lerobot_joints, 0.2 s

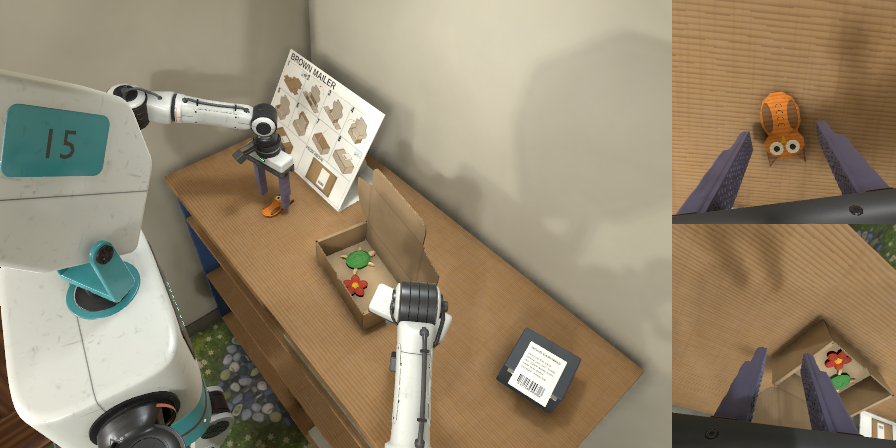R joints 79 46 -61 103 87 -88 20, 516 -154 160, 24 32 -92, -58 80 13, 40. L joints 108 62 -118 91 98 -78 49, 478 397 42, 0 0 -100, -39 92 0, 74. Torso joints 365. Base. Camera 180 -496 979, 32 58 -75, 87 -49 0
{"right_j1.pos": 79.2, "right_j2.pos": 46.1, "right_j3.pos": -61.3, "right_j4.pos": 102.9, "right_j5.pos": 86.7, "right_j6.pos": -88.2, "right_j7.pos": 20.1, "right_grip.pos": 31, "left_j1.pos": 108.1, "left_j2.pos": 62.1, "left_j3.pos": -118.1, "left_j4.pos": 91.0, "left_j5.pos": 98.3, "left_j6.pos": -78.3, "left_j7.pos": 48.7, "left_grip.pos": 58, "t1.pos": 365.1, "forward.pos": 0.0, "left.pos": 0.0, "turn_left.pos": 0.0}

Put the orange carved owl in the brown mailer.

{"right_j1.pos": 79.2, "right_j2.pos": 46.0, "right_j3.pos": -61.3, "right_j4.pos": 102.9, "right_j5.pos": 86.7, "right_j6.pos": -88.2, "right_j7.pos": 20.1, "right_grip.pos": 31, "left_j1.pos": 108.1, "left_j2.pos": 62.3, "left_j3.pos": -118.1, "left_j4.pos": 91.1, "left_j5.pos": 98.4, "left_j6.pos": -78.0, "left_j7.pos": 48.5, "left_grip.pos": 58, "t1.pos": 365.1, "forward.pos": 0.0, "left.pos": 0.0, "turn_left.pos": 0.0}
